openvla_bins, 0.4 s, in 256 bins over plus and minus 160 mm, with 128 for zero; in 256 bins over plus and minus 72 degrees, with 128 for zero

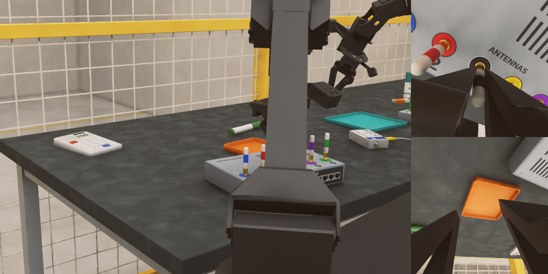R 278 -99 1216, -43 80 41, -31 29 -90, 36. L 142 28 1048, -2 97 22, 65 -16 74, 8. Camera 376, 2 -97 -26

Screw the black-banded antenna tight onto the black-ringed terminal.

128 128 128 128 128 128 137 128 128 128 128 128 128 88
